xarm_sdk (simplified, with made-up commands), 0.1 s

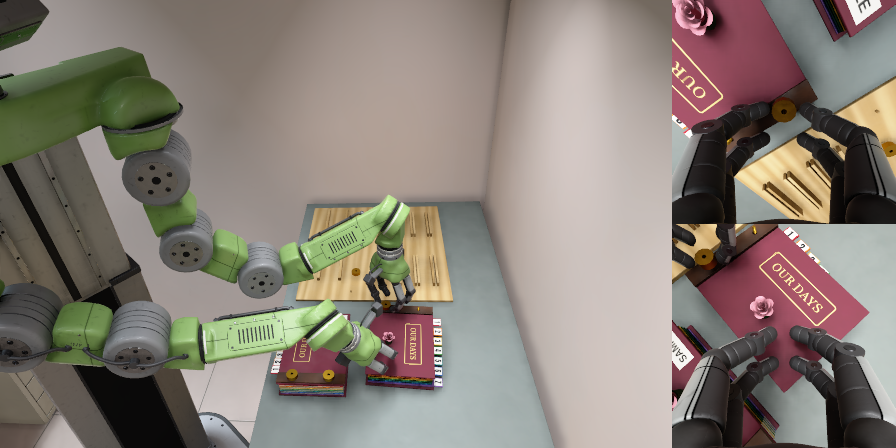R 405 422 67, 3 58 -82, 100 -5 0, 12, tips 18 -14 146, 18 14 147, -18 13 147, -18 -14 147. L 311 568 63, 0 0 -100, -100 -4 0, 30, tips 18 23 147, 18 -23 146, -18 -23 146, -18 23 147. Base. Camera 864 -87 904, -61 55 -57, 70 71 -7
right.set_servo_cartesian([405.0, 421.8, 67.1, 179.9, -35.3, 86.9])
right.set_gripper_position(79)
right.move_thumb(18.3, -13.8, 146.3)
right.move_index(18.4, 13.8, 146.7)
right.move_middle(-18.4, 13.4, 146.6)
right.move_ring(-18.4, -13.7, 146.6)
left.set_servo_cartesian([311.0, 568.2, 63.2, 180.0, -0.1, -87.7])
left.set_gripper_position(199)
left.move_thumb(18.5, 22.9, 146.6)
left.move_index(18.4, -22.7, 146.4)
left.move_middle(-18.4, -22.8, 146.1)
left.move_ring(-18.4, 22.6, 146.7)
base.move(0.0, 0.0, 0.0)

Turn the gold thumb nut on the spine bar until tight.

right.set_servo_cartesian([404.3, 420.6, 62.8, 180.1, -35.1, 86.9])
right.set_gripper_position(81)
right.move_index(18.4, 14.5, 146.1)
right.move_middle(-18.4, 18.3, 148.5)
right.move_ring(-18.4, -18.7, 148.6)
left.set_servo_cartesian([303.9, 566.2, 63.1, 179.9, -0.1, -60.7])
left.set_gripper_position(201)
left.move_thumb(18.5, 22.7, 146.6)
left.move_index(18.4, -22.5, 146.4)
left.move_middle(-18.4, -22.9, 146.1)
left.move_ring(-18.4, 22.2, 146.5)
